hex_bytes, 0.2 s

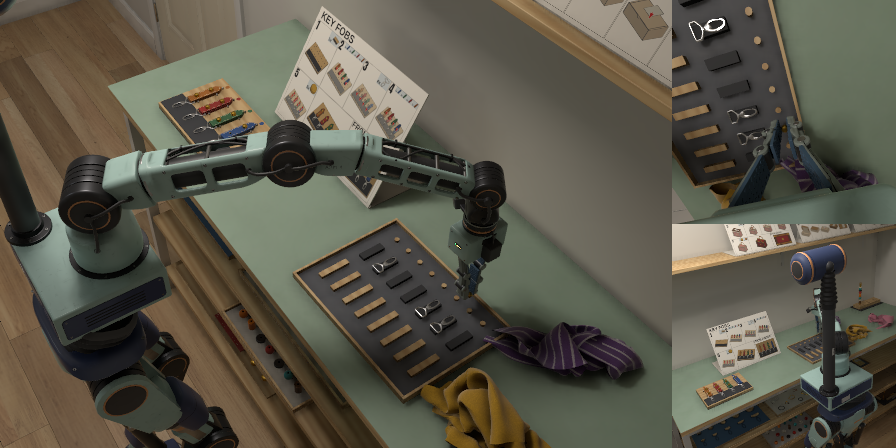R 262 1299 1069, -1 100 0, 82 1 57, 12. Base. Camera 2211, 0 72 69, 100 0 0

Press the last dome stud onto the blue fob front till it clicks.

8007FF7FC800800800F30800800800
